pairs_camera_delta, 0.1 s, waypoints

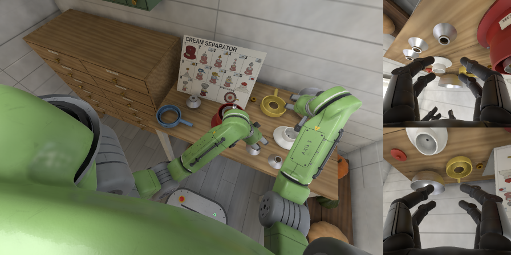R 432 -78 614, 34 -10 93, -85 -47 26, 47, tips 18 -31 146, 18 31 146, -18 31 147, -18 -31 147. L 278 40 671, 58 19 79, -43 -75 50, 47, tips 18 31 147, 18 -31 147, -18 -31 147, -18 31 147. Base. Camera 734, 0 -48 -88

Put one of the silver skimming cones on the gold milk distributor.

R: position x=+0 y=-1 z=+0 rotation rx=+0.0 ry=+0.0 rz=-0.5 grip=+1 thumb thumb_x=+0 thumb_y=+0 thumb_z=+0 index index_x=+0 index_y=+0 index_z=+0 middle middle_x=+0 middle_y=-1 middle_z=-1 ring ring_x=+0 ring_y=+0 ring_z=+0 | L: position x=+3 y=+19 z=+16 rotation rx=+1.6 ry=+0.6 rz=+2.4 grip=+1 thumb thumb_x=+0 thumb_y=+0 thumb_z=+0 index index_x=+0 index_y=+0 index_z=+1 middle middle_x=+0 middle_y=+0 middle_z=+1 ring ring_x=+0 ring_y=+0 ring_z=+1 | base forward=+0 left=+0 turn_left=+0.0
